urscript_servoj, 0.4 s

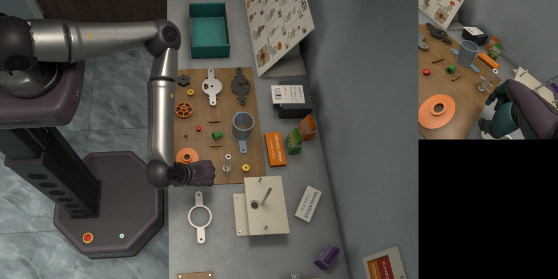R joints -21 112 -59 102 -26 -87 69, 450 -140 85, -1 14 -99, 98 21 2, 16, tips 15 25 124, 16 69 126, 7 43 74, -9 40 66, -22 39 59. Torso joints 944. Base. Camera 437 -541 1163, 4 43 -90, 100 -6 1
servoj([-0.3581, 1.9510, -1.0304, 1.7781, -0.4476, -1.5170, 1.1967])
rq_move(212)
set_thumb([0.015, 0.025, 0.124])
set_index([0.016, 0.069, 0.126])
set_middle([0.007, 0.043, 0.074])
set_ring([-0.009, 0.040, 0.066])
set_little([-0.022, 0.039, 0.059])
set_torso([0.944])
set_base([0.000, 0.000, 0.0000])

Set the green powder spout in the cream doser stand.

servoj([-0.4795, 1.9530, -1.0431, 1.7922, -0.4741, -1.5527, 0.9591])
rq_move(211)
set_thumb([0.015, 0.025, 0.125])
set_index([0.015, 0.069, 0.126])
set_little([-0.021, 0.039, 0.060])
set_base([0.000, 0.000, 0.0001])
